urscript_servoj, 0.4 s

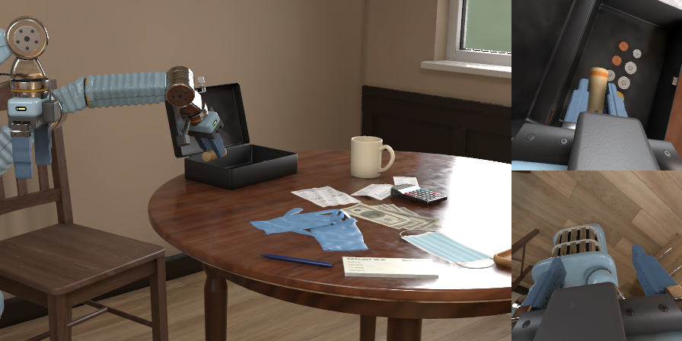R joints -22 9 2 71 -20 108 19, 424 -202 172, 0 0 -100, 0 -100 0, 94. L joints -13 38 -24 48 -36 72 58, 675 411 71, 30 53 -79, 87 -49 0, 25. Torso joints 254. Camera 907 -1583 508, -6 97 -24, 100 7 1
servoj([-0.3784, 0.1539, 0.0348, 1.2374, -0.3416, 1.8778, 0.3298]) # right
rq_move(0) # right
servoj([-0.2284, 0.6619, -0.4247, 0.8449, -0.6364, 1.2588, 1.0139]) # left
rq_move(188) # left
set_torso([0.254])

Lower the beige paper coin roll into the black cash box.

servoj([-0.2432, 0.6455, -0.4496, 1.0059, -0.6672, 1.1393, 1.1089]) # left
rq_move(255) # left
